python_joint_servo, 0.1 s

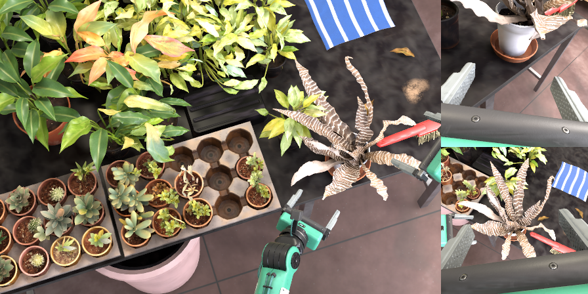R joints 23 60 -10 143 -123 80 13, 491 -270 490, 69 29 -66, 56 -80 23, 110. L joints 0 2 -34 92 30 -32 148, 518 -98 117, 58 -69 -44, -76 -65 1, 98. Torso joints 680. Camera 69 220 1865, 36 -7 -93, -30 -95 -5
right.servo_j([0.399, 1.040, -0.169, 2.489, -2.147, 1.401, 0.236])
right.gripper.move(0.110)
left.servo_j([0.001, 0.032, -0.588, 1.614, 0.528, -0.550, 2.591])
left.gripper.move(0.098)
torso.move(0.680)

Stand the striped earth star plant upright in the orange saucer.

finish()
